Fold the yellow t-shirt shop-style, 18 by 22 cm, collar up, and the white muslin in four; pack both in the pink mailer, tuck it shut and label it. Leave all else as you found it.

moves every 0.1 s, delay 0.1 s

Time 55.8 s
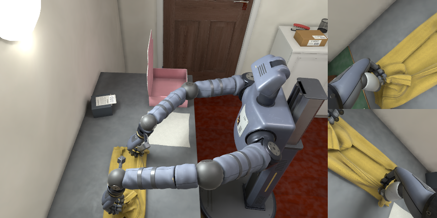C545 R470757424527596502404527494000t515542623i520557625m505557625r487553622l472554609e531709488 L455753361541591499591459498000t515455622i521442626m504448623r488449622l473447609e535680352

R495508501500500498500 L497507501
R497505500
hold
R501499500
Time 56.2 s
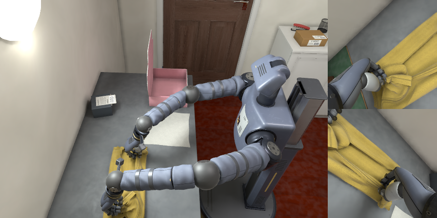C545 R468760424531595502405531494000t515542623i520557625m505557625r487553622l472554609e532711484 L454756361542591499591458498000t515455622i521442626m504448623r488449622l473447609e533683353

R501499500500500500500
hold
R499500501500500501500t501511496l500501500 L499501500500500501500t502491497i499510496m500501500
R499500502500500503500t501505498i500495498m500498499r500502500l500503500 L499501500500500503500t501498500i500506498m500499501r500497500l499497500
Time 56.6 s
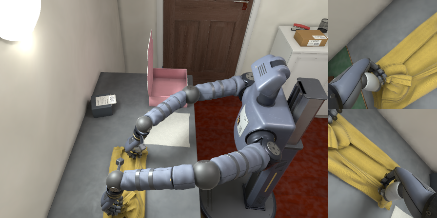C545 R468760424531595502405531494000t515542623i520557625m505557625r487553622l472554609e532711484 L454756361542591499591458498000t515455622i521442626m504448623r488449622l473447609e533683353

R498500502500500505500t500496501i501501500m499502500r500506500l500507500 L498501500500500505500t501508502i500500499m500494502r500492500l499492500
R498500502500500506500t500493501i501503500m499503500r500507500l500507500 L498500500500500506500t500511502i500498499m500493501r500491500l500494500
R498500502499500506500t500489502i500506501m499506501r500508500l500507500 L498501500500500505500t500514502i500494500m500492501r500491500l500492500
R498500503499500506500t500492501m500504501l500505500 L498502500500500505500t500509501l500494500
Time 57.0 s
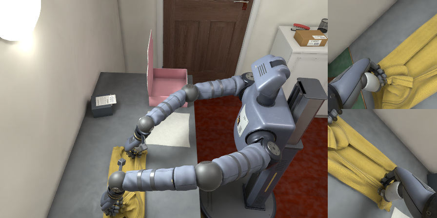C545 R467761425524597502403524494005t515538624i521558625m504559625r487558622l472560609e531711488 L453756361536593499593464497003t515460624i521443625m504443625r488443622l472441609e535681351

R497501502500500506500t500493500i500505500m500505500r500505500l500505500 L498501501500500506500t500507500i500494500m500495500r500494500l500493500
R497501502500500506500t500497500i500503500 L498501500500500506500t500503500
R498500501499500506500t500496500i500505500m500504500r500505500l500505500 L498501500500500505500t500504500i500495500m500495500r500495500l500495500
R498500502499500506500 L498501500500500505500t500503500
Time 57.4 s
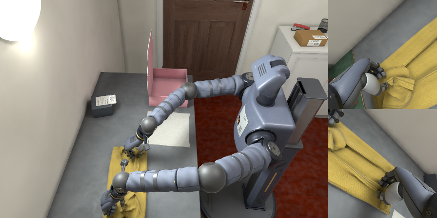C545 R465761426515599501401515494020t515529624i521564625m504565625r487564622l472566609e530712492 L452757361528596499596472498020t515471624i521436625m504436625r488435622l472434609e537680349

R499501503500500505500i500502500e499498509 L497501501500500505500
R499501506500500504500e498496509 L497500502501500504500
R499500508500500503500 L496500502501500503500
R498500509500500503500 L494499503500500503500
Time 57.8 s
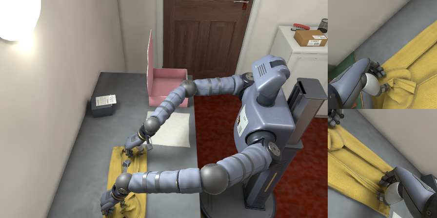C545 R464761427507600501400507494025t515527624i521567625m504567625r487568622l472570609e530711497 L450758361522598499598478497026t515473624i521433625m504433625r488432622l472431609e538680348

R498500510500500503500 L493500503500500504500
R498500512500500503500 L493499504500500505500
R497500513499500502500 L493499503500500505500
R496500513500500501500 L492498504500500505500
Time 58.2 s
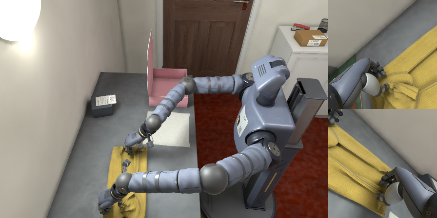C545 R463761432503600501400503494025t515527624i521567625m504567625r487568622l472570609e530711502 L447758363516599500599484497026t515473624i521433625m504433625r488432622l472431609e538680348

R495500514500500501500 L492498503500500505500
R495500514500500501500 L492496503500500504500
R496500514500500501500 L493494502500500503500
R496499514 L494492502500500503500
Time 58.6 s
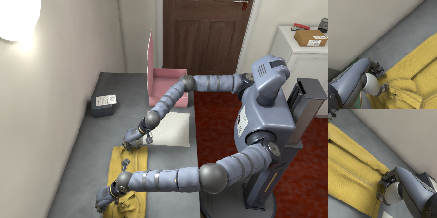C545 R461761438501600500400501494025t515527624i521567625m504567625r487568622l472570609e530712508 L443757364509600500600491497026t515473624i521433625m504433625r488432622l472431609e537680349

R496497513 L495491501500500503500
R497494511 L497490501500501503500
R498491509 L499490500500502503500
R499489507 L500490499501502503500e504495497
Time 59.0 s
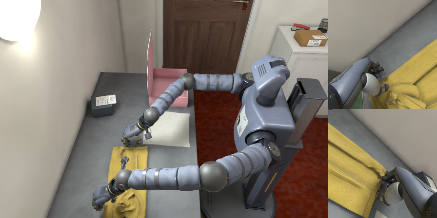C545 R459760443500600500400500494025t515527624i521567625m504567625r487568622l472570609e530711512 L441753365505600499600495497026t515473624i521433625m504433625r488432622l472431609e538679349

R499488506 L500491500501502502500
R500489504 L500492501500502501500
R500491503 L500493500500502501500
R500492502 L500493500500501502500
